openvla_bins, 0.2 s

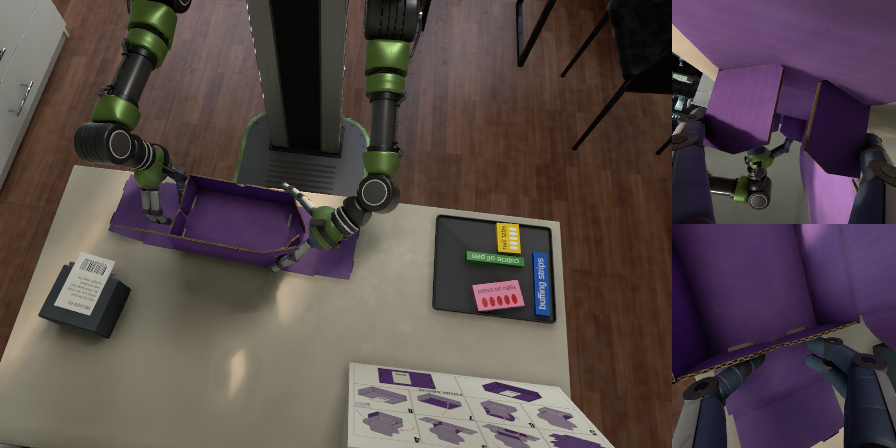R -351 -32 1080, 17 71 68, -33 69 -64, 44, tips 0 -30 145, 12 31 146, -12 31 147. L -120 7 1065, -86 -1 51, -16 95 -25, 126, tips 0 90 137, 12 -84 142, -12 -89 139. Base. Camera 1034, 2 -39 -92

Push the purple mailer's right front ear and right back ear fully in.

128 128 127 128 128 128 113 128 124 128 128 131 129 128 131 128 128 128 128 128 128 128 255 128 128 128 128 128 128 128 128 128 128 128 128
